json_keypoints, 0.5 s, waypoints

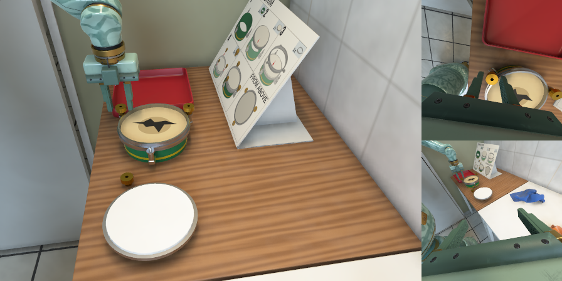R 361 -187 276, 35 81 -47, 94 -34 11, 110. L 342 531 79, 1 1 -100, 99 13 1, 36. Base. Camera 570 -142 504, -1 79 -62, 100 2 0
{"right": {"points": [319.2, -284.0, 332.4, 299.9, -164.8, 268.8, 421.5, -208.4, 283.1]}, "left": {"points": [341.1, 530.3, 198.9, 369.8, 535.1, 79.1, 314.0, 527.9, 78.7]}, "base": [0.0, 0.0, 0.000]}

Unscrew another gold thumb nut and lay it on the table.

{"left": {"points": [341.7, 530.4, 199.3, 359.1, 508.5, 79.2, 325.6, 554.3, 79.4]}}
